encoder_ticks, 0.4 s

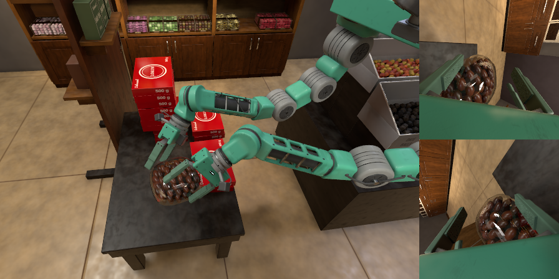R joints 7 25 30 60 43 -87 -108, 738 -256 316, 68 21 -70, -53 -52 -67, 104. L joints -33 29 34 43 -7 -66 118, 713 -118 329, 82 -10 -56, 48 -39 78, 104. Torso joints 10. Base. Camera 823 226 940, -34 -58 -74, -88 48 3
2129,2328,2394,2726,2539,1062,820,104,1677,2378,2440,2542,1964,1298,3396,104,10,0,0,2048

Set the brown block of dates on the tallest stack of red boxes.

2130,2430,2446,2671,2607,948,938,104,1680,2484,2468,2502,2055,1242,3373,104,10,0,0,2048
